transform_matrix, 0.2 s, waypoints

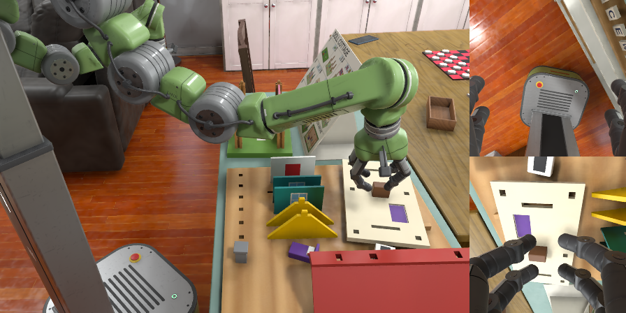R 378 -656 174, 29 4 -96, -57 81 -14, 22, tips 19 -19 146, 18 19 147, -18 19 147, -18 -19 146. L 398 128 128, 0 -1 -100, 17 -98 1, 126, tips 18 74 147, 18 -74 147, -18 -74 147, -18 74 147. Base. Camera -259 -908 679, 56 60 -57, 71 -70 -4
right matrix: -0.767 -0.573 0.290 0.378 -0.588 0.808 0.040 -0.656 -0.257 -0.140 -0.956 0.174; gripper: 0.022; thumb: 0.019 -0.019 0.146; index: 0.018 0.019 0.147; middle: -0.018 0.019 0.147; ring: -0.018 -0.019 0.146
left matrix: 0.985 0.173 0.001 0.398 0.173 -0.985 -0.007 0.128 0.000 0.007 -1.000 0.128; gripper: 0.126; thumb: 0.018 0.074 0.147; index: 0.018 -0.074 0.147; middle: -0.018 -0.074 0.147; ring: -0.018 0.074 0.147
base: 0.000 0.000 0.000

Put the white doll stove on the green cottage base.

right matrix: -0.768 -0.573 0.285 0.382 -0.586 0.809 0.048 -0.662 -0.258 -0.131 -0.957 0.167
left matrix: 0.985 0.173 -0.003 0.402 0.173 -0.985 0.001 0.121 -0.003 -0.002 -1.000 0.127
base: 0.007 -0.010 0.000
